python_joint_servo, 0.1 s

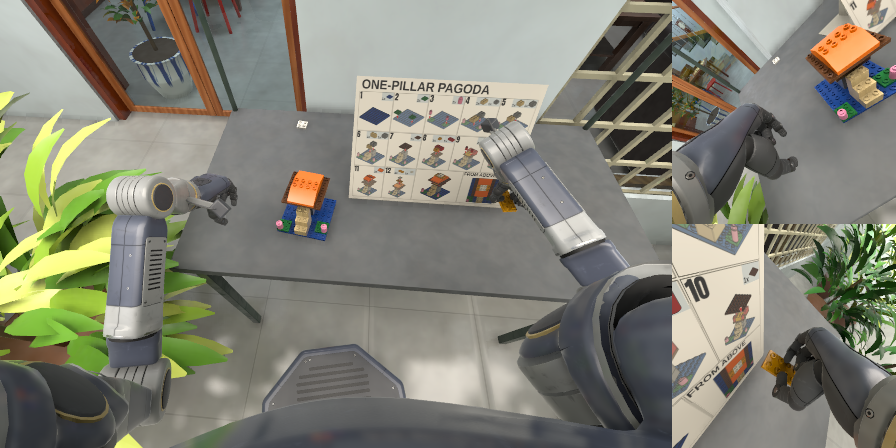R joints 68 53 -79 87 14 -104 97, 451 -470 72, 0 -1 -100, -2 -100 1, 8, tips 18 31 106, 18 62 107, 6 44 67, -10 42 60, -22 40 54. L joints 51 23 -52 105 27 -80 -10, 493 199 88, 1 -1 -100, -94 34 -2, 23, tips 15 -20 125, 15 -73 125, 6 -43 74, -10 -40 66, -22 -39 59. Torso joints 539. Base. Camera 100 -9 644, 51 -6 -86, -12 -99 0
right.servo_j([1.181, 0.920, -1.386, 1.511, 0.252, -1.810, 1.701])
right.gripper.move(0.008)
right.move_thumb(0.018, 0.031, 0.106)
right.move_index(0.018, 0.062, 0.107)
right.move_middle(0.006, 0.044, 0.067)
right.move_ring(-0.010, 0.042, 0.060)
right.move_little(-0.022, 0.040, 0.054)
left.servo_j([0.884, 0.394, -0.909, 1.831, 0.473, -1.403, -0.175])
left.gripper.move(0.023)
left.move_thumb(0.015, -0.020, 0.125)
left.move_index(0.015, -0.073, 0.125)
left.move_middle(0.006, -0.043, 0.074)
left.move_ring(-0.010, -0.040, 0.066)
left.move_little(-0.022, -0.039, 0.059)
torso.move(0.539)
base.move(0.000, 0.000, 0.000)

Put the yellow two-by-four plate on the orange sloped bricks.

right.servo_j([1.056, 0.955, -1.370, 1.567, 0.285, -1.862, 1.682])
right.gripper.move(0.004)
right.move_thumb(0.018, 0.033, 0.105)
right.move_index(0.019, 0.059, 0.106)
right.move_middle(0.007, 0.044, 0.066)
right.move_ring(-0.010, 0.042, 0.059)
left.servo_j([0.884, 0.395, -0.908, 1.832, 0.474, -1.404, -0.175])
left.move_thumb(0.015, -0.021, 0.125)
left.move_little(-0.021, -0.039, 0.059)
